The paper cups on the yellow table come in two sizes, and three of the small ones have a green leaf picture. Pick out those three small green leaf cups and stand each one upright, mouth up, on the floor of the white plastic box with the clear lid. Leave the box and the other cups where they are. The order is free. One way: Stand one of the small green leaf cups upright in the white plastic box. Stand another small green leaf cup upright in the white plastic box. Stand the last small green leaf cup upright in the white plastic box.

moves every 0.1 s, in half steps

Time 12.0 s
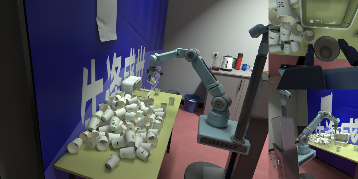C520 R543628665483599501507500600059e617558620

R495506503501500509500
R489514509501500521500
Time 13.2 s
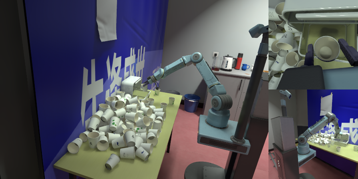C520 R531644675421561506508500600059e637570648

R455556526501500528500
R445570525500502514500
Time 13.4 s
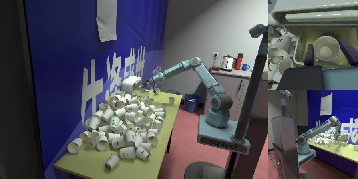C520 R526651678416554506508500600059e640582658

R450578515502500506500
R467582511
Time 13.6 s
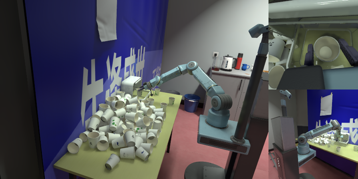C520 R521659680416553507508500600059e635592661

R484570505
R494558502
